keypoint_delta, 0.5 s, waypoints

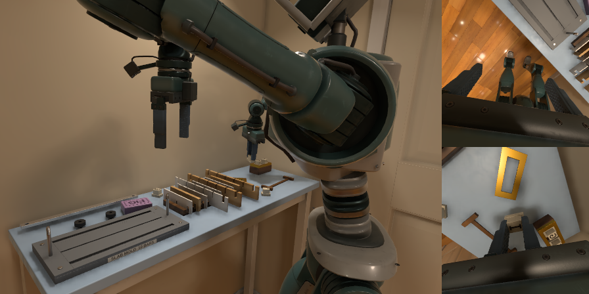R 144 300 1224, -1 99 15, -44 -14 89, 23. L -94 114 602, 0 100 1, 25 0 97, 110. Base. Camera 414, 1 21 98, 100 -4 0

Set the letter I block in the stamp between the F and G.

R559503619495495534504502486 L500500500 B500500500
